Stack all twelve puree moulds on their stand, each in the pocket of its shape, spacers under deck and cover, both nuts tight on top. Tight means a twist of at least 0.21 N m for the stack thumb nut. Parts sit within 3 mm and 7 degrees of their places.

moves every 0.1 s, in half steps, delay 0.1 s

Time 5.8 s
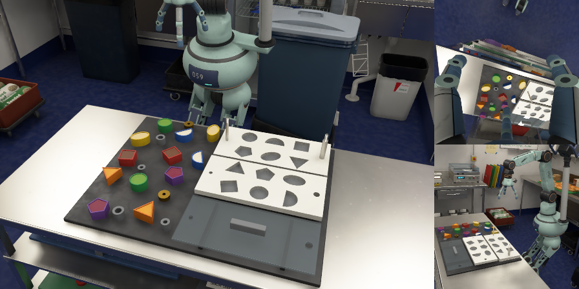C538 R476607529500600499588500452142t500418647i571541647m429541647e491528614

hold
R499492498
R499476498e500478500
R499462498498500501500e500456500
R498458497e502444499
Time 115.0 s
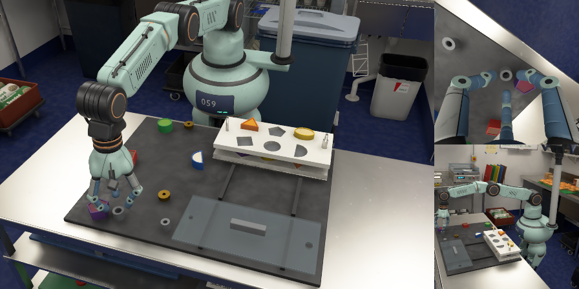C538 R444658403497600491403499524040t500472647i524514647m476514646e477588489

hold
hold
hold
R501514502
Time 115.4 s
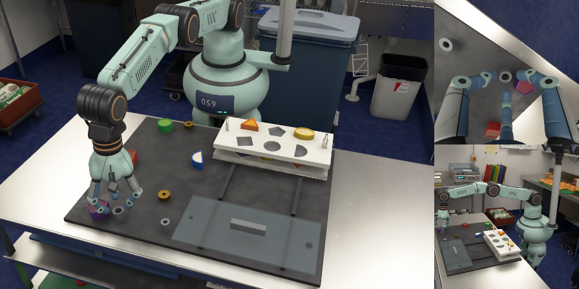C538 R444659403496600491403499524040t500472647i524514647m476514646e477588489

R501526502
R501528502
R500522500
R500516500
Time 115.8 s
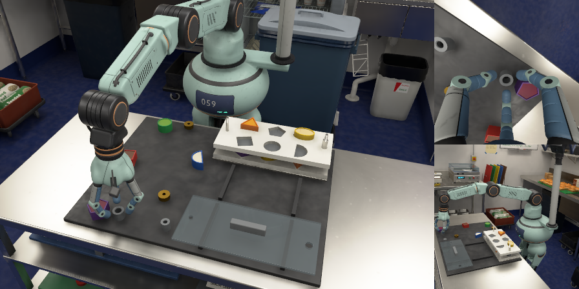C538 R444663403496600491403499524040t500472647i524514647m476514646e477589489

R500512500
hold
hold
hold
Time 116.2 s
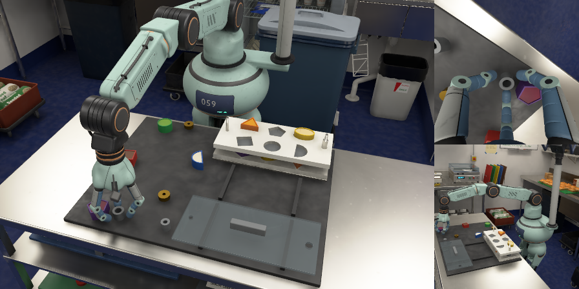C538 R444665403496600491403499524040t500472647i524514647m476514646e477590489

Rt500505500i495497500m504498500
hold
Rt500505500m504498500
Rt500505500i495497500m504498500
Rt500505500i495497500m504498500
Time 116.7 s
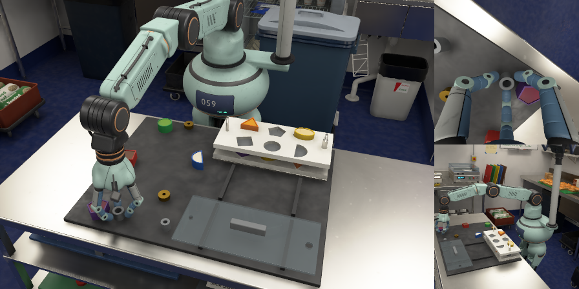C538 R444665403496600491403499524030t500477647i520511647m480512646e477589489

Rt500505500i495497500m504498500
Rt500505500i495497500m504497500
Rt500503498i495497497m505497498
Rt500507496i490494494m510494495
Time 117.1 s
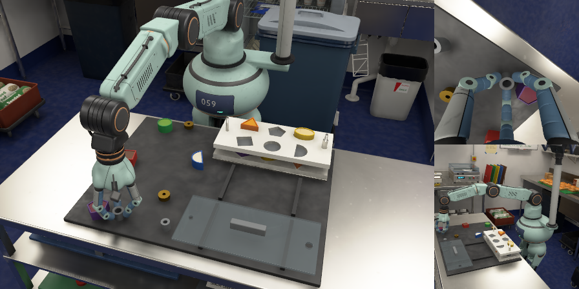C538 R444665403496600491403499524024t500481647i517510648m482511647e477589489

Rt500511494i486491491m514492492
R507492502i487492493
R522476509
R545462516500502500500
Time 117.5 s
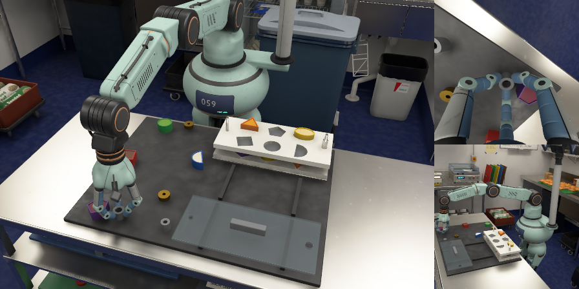C538 R446663404496600491403499524021t500481646i515509646m483509646e478585490

R574458527500504500500
R598462536502506499500
R613466542502508499500
R623468544500508500500
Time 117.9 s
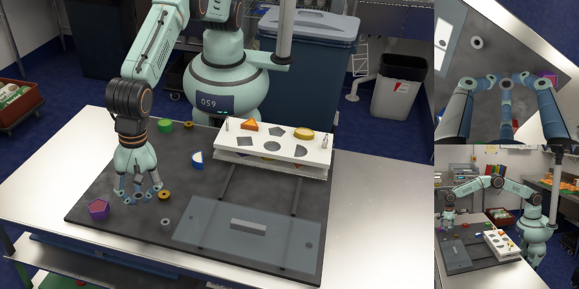C538 R466655411496600491404499528021t500481646i515509646m483509646e489563496

R625470548500508500500
R622474547502508499500
R623476544502506499500
R625476545502506499500
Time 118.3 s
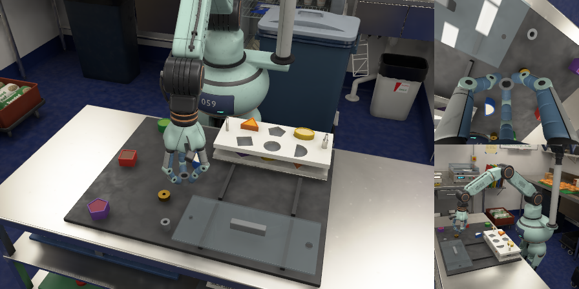C538 R489650420496599491406499533021t500481646i515509646m483509646e502548504

R624474546502508499500
R623474544502508499500
R623474544502508499500
R623474544502508499500
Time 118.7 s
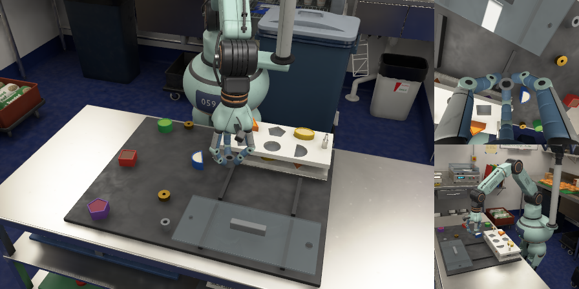C538 R517644429495599491408499538021t500481646i515509646m483509646e514540512

R621474543502506499500
R621476543502506499500
R623476544500508500500
R620476544500508500500
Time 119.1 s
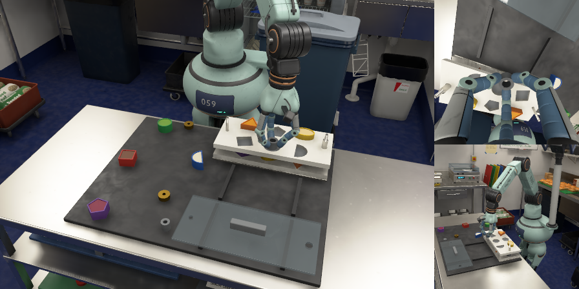C538 R544639439495600492410499543021t500481646i515509646m483509646e525536518

R617476541500508497500
R605478538500506497500
R583482529
R559488520502502499500
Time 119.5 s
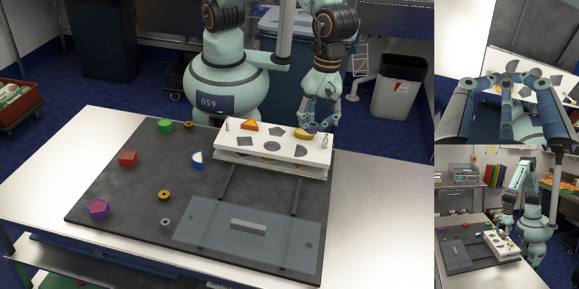C538 R568634448495600492412499548021t500481646i515509646m483509646e533535522

R535494513i489492494m514494493
R518496507
hold
hold
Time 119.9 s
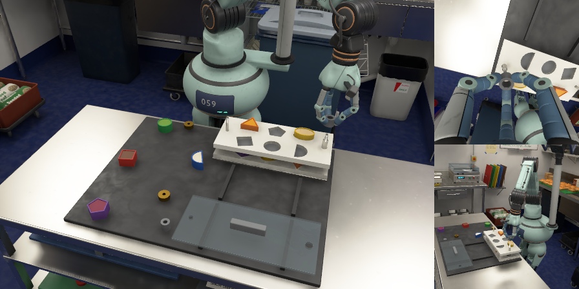C538 R575632450495600492413499549021t500481646i516508646m483510646e536536523

hold
hold
hold
R500518497
R502534496502500499500
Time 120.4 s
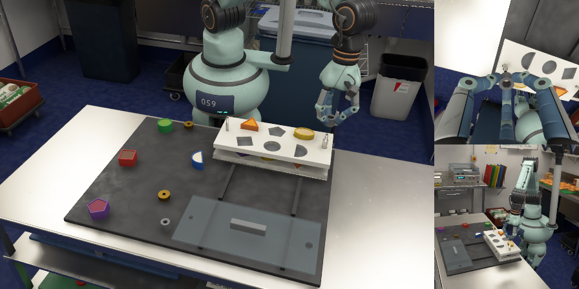C538 R575634450495600492413500548021t500481646i516508646m483510646e536536522

R500536497
R500526500
R500516500
R500510500
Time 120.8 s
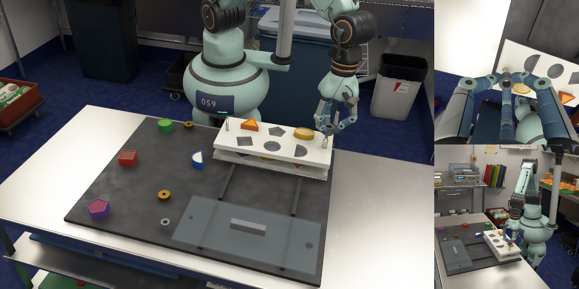C538 R575640450496600493413500548021t500481646i516508646m483510646e537538520

R500510500
R500514500
R500520500
R500526500i488493494m512493494
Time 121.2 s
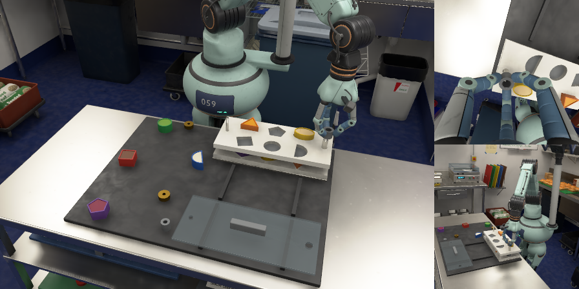C538 R575643450496600493413500548021t500481646i516508646m483510646e537539519

R500534500
R500536500
R500530500
R502522499
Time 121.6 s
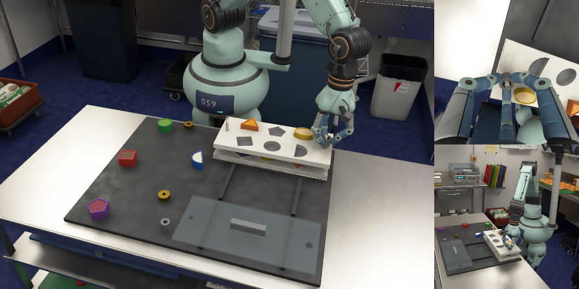C538 R575650450496600493413500548021t500482646i516509646m483510646e539541517

hold
R500502500t500509496m513492493
R500500500
hold
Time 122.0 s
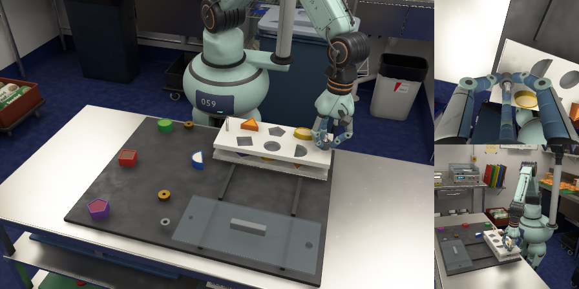C538 R575651450496600493413500549021t500482646i516509646m483510646e539542517

Rt500507497i491494495m510494495
R502500499500498500500t500502499i497498499m504498499
Rt500499500i501500500m499501500
R500498500500496500500t500497500i503501500m497501500
R500494500500494500500t500495500i504502500m496502500
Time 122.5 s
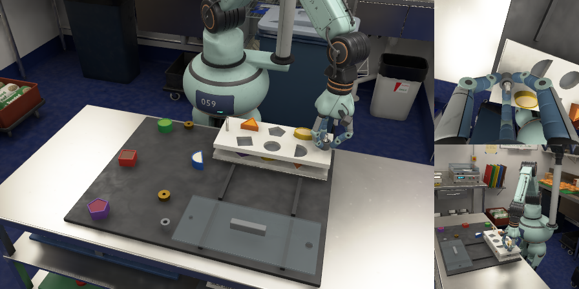C538 R575651450496600493412500548025t500481646i517510647m482511647e539542517

R500486500t500483500i516509499m485508499
R500474500500498500500t500485500i514508500m488507500
R494454502t500489500i510506500
R484438505
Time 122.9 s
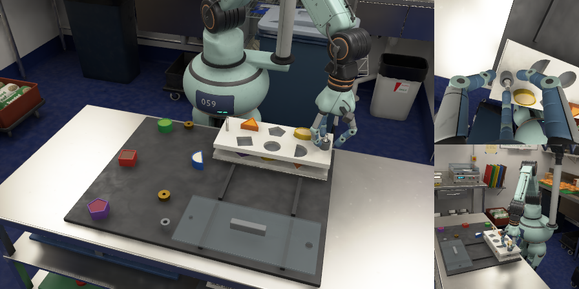C538 R575647450496600493411500545053t500465646i530517646m470517646e537539519

R455430517
R424436529502500499500
R398454538503502498500
R385480544
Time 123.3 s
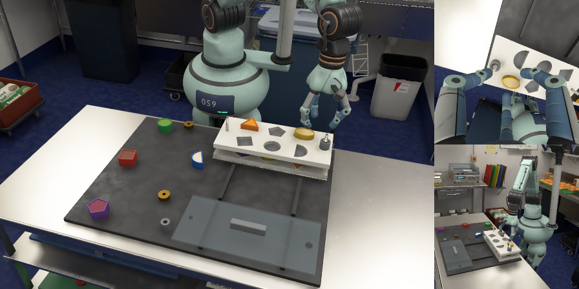C538 R560632456497600493411501545057t500464646i531518647m469518646e527529529

R379500546503500500500
R378512548504500499500
R378516548
R377518547503502500500
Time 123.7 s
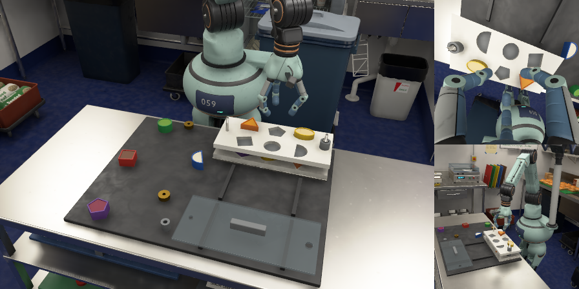C538 R533633466499600495411501546057t500464646i531518647m468518646e515523539

R377518547503502500500
R379518546503502500500
R379518546503502500500
R379518546
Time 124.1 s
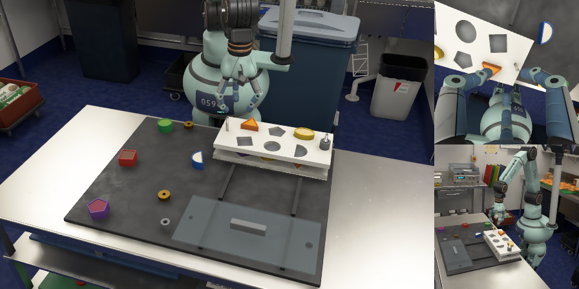C538 R510637475499600496412501547057t500464646i531518647m468518646e507520546

R379520546504500502500
R379522546506500501500
R380530544
R385540544503502500500
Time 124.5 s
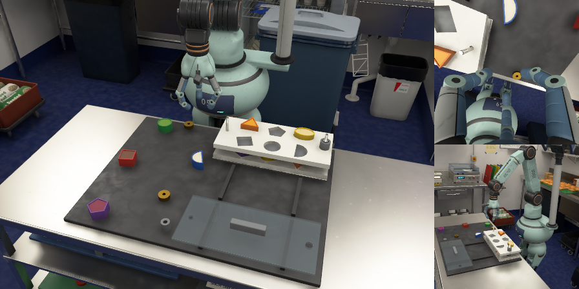C538 R483641485500600499412501547057t500464646i531518647m468518646e500520547

R403554534
R424562526
R454558515501500502500
R478546507
